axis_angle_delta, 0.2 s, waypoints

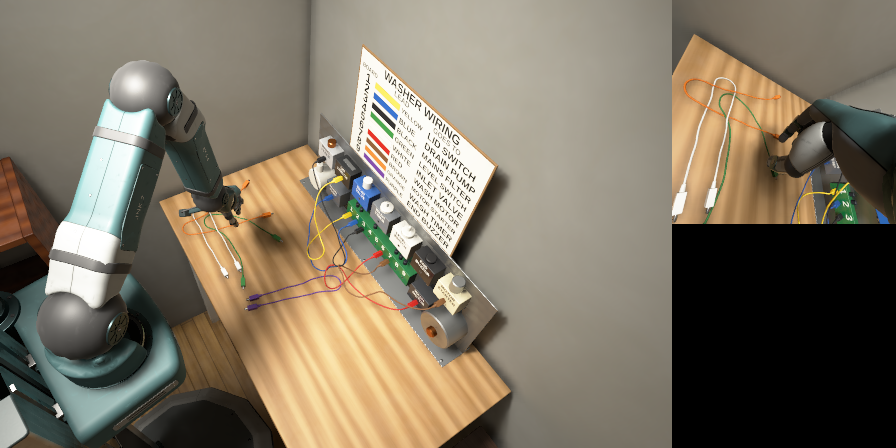R 468 266 137, 9 -15 -98, 69 72 -5, 15, tips 15 26 124, 15 68 126, 6 43 74. Base. Camera 110 -425 1134, 44 40 -80, 73 -68 7

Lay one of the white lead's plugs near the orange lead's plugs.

position: -1.3 -2.1 0.3; rotation: 0.52 0.15 -0.84 16.6; gripper: 1.5; thumb: 0.0 0.0 0.0; index: 0.0 0.0 0.0; middle: -0.1 0.0 0.0
base: 0.0 0.0 0.0
